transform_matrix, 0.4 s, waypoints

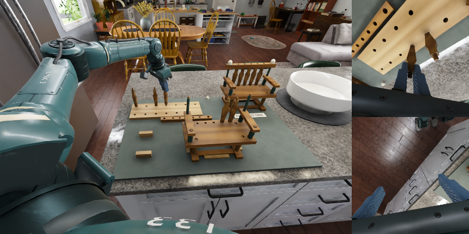R 337 -333 407, 0 0 -100, 0 100 0, 110. L 586 467 130, 25 -6 -97, 25 97 0, 12. Base. Head 36 41. Camera 98 50 501, 61 44 -65, 59 -81 0
right matrix: -1.000 0.000 0.000 0.337 0.000 1.000 0.002 -0.333 0.000 0.002 -1.000 0.407; gripper: 0.110
left matrix: -0.936 0.253 0.246 0.586 0.245 0.967 -0.064 0.467 -0.254 0.000 -0.967 0.130; gripper: 0.012
base: 0.000 0.000 0.000
head: 0.626 0.714

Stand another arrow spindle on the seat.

left matrix: -0.965 -0.040 0.257 0.568 -0.038 0.999 0.015 0.377 -0.258 0.004 -0.966 0.213; gripper: 0.000
